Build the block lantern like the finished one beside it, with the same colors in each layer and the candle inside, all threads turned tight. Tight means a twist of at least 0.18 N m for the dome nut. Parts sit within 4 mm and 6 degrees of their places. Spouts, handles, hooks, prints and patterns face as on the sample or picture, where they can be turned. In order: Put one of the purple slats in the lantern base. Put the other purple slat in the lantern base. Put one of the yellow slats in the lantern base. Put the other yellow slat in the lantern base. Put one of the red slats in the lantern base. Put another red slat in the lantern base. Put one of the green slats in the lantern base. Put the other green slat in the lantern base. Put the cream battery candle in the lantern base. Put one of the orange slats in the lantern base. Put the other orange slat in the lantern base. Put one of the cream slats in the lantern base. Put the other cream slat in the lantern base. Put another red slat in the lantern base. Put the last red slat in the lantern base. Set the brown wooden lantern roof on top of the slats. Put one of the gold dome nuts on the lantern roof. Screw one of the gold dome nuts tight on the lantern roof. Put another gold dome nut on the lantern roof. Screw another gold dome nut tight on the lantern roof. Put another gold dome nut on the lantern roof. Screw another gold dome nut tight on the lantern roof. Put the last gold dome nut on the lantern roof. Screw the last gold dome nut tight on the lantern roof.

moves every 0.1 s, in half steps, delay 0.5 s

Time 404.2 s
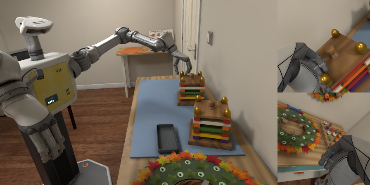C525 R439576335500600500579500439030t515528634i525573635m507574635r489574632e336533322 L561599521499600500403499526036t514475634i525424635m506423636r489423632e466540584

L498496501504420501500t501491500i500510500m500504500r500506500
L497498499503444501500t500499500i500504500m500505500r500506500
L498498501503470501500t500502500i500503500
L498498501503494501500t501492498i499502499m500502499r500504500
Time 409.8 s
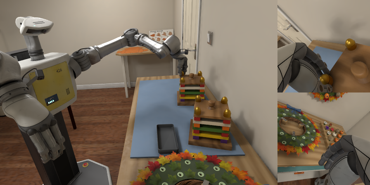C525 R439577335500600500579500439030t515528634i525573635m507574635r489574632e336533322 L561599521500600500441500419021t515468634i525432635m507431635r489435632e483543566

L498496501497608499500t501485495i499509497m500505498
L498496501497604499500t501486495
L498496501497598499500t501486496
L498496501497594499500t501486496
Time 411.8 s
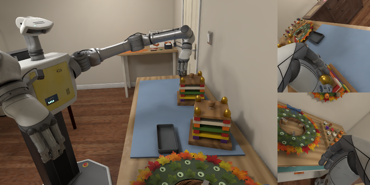C525 R439576335500600500579500439030t515528634i525573635m507574635r489574632e336533322 L561599521500600499540501592022t515469634i525432635m507431635r489436632e489551558

Lt500503500
L498498501499496498500
L498498501499484498500
L497498499500464500500
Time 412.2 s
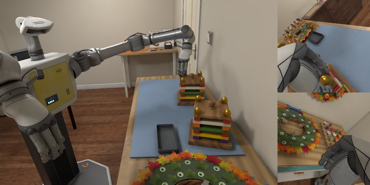C525 R439576335500600500579500439030t515528634i525573635m507574635r489574632e336533322 L561599521499600500540501592028t515472634i525428635m507427635r489432632e490551557

L497498499500434500500e456480567
L496498501500410500500
L494496502499400498500
L496496501499402498500
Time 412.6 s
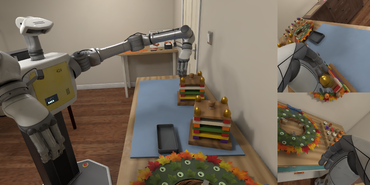C525 R439577335500600500579500439030t515528634i525573635m507574635r489574632e336533322 L561599521500600500535500594036t514476633i525424635m507424635r489423632e488551559

L497496499499404498500
L499498498499406496500
L499498496497410497500
L497498497497410497500
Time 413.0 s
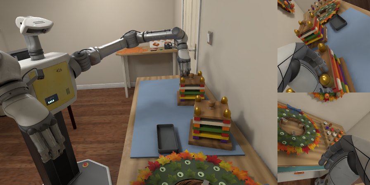C525 R439576335500600500579500439030t515528634i525573635m507574635r489574632e335532322 L561599521499600501486499599036t514476634i525424635m507424635r489423632e480547571

L497498499499406498500
L497498499501402497500e519502482
L499498498501400497500
L500496500501398497500m500501500r500502500
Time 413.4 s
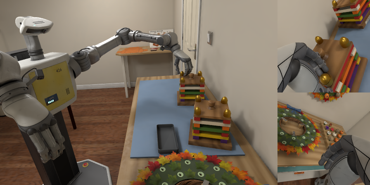C525 R439577335500600500579500439030t515528634i525573635m507574635r489574632e336532322 L561599521499600501424498565036t514476634i525424635m507424635r489423632e469542583

L500498500502398499500t500497501i500504500m500504500r500505500
L498498501502400499500t501493501i500507500m500508500r500509500e561508429
L497496499502416499500t501491500i500510500m500510500r500506500
L497494499503438501500t501495500i500504500m500505500r500506500
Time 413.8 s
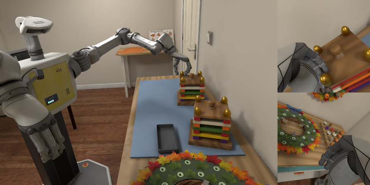C525 R439576335500600500579500439030t515528634i525573635m507574635r489574632e336532322 L561599521499600500400499501036t514476634i525424635m507424635r489423632e468542583

L498496501503464501500t500501500i500505500m500504500
Lt500495498i499502499m500501499r500505500
L496498501502514499500t501488496i499504498m500503498
L496498499502540499500t501485496i499504498m500503498
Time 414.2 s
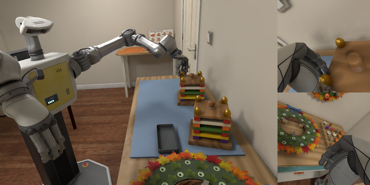C525 R439577335500600500579500439030t515528634i525573635m507574635r489574632e336533322 L561599521500600499430499429023t515470634i525431635m507431635r489431632e480544570

L498496501500570500500t501488497
L499496503498594501500t501487497i499507498m500505498
L499498503500606500500t501486496i499508498e445488560
L498496501499608498500t501485496m500506498
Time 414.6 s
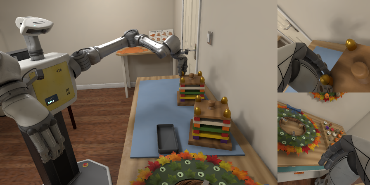C525 R439577335500600500579500439030t515528634i525573635m507574635r489574632e336533322 L561599521500600500438500422021t515469634i525433635m507432635r489436632e482544567

L498496501497606499500t501485496
L498498501497602499500t501485496
L498496501497598499500t501485496
L498498501498592501500t501485496
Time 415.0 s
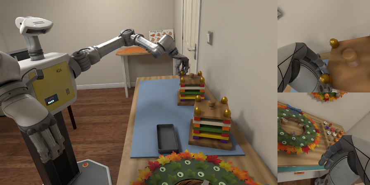C525 R438576335500600500579500439030t515528634i525573635m507574635r489574632e335533322 L561599521499600501404499473020t516468634i525433635m507432635r489437632e473543578

L500498500500590500500t500486496
L500496500500594500500t500486496
L497496499498598501500t500485496
L497496499498602501500t500485496
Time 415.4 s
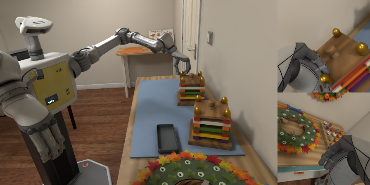C525 R438576335500600500579500439030t515528634i525573635m507574635r489574632e336533322 L561599521500600501408499539019t516467634i525433635m507432635r489437632e467541584

L497496499498604501500t500485496
L497496497499596503500t500485496
L497498497501578502500t500489497i499506498m500504498
L495496498501550502500t500496499i500502499m500501499
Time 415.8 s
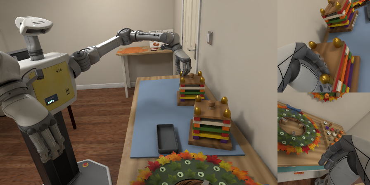C525 R439576335500600500579500439030t515528634i525573635m507574635r489574632e336533322 L561599521500600501462499592019t516468634i525433635m507432635r489437632e473544578

L495496498503526501500t500500499i500499500m500499500
Lt500500499r500499500
Lt500500499i500499500m500499500r500498500
L496498499500500500500t500499500i500498500m500498500r500498500
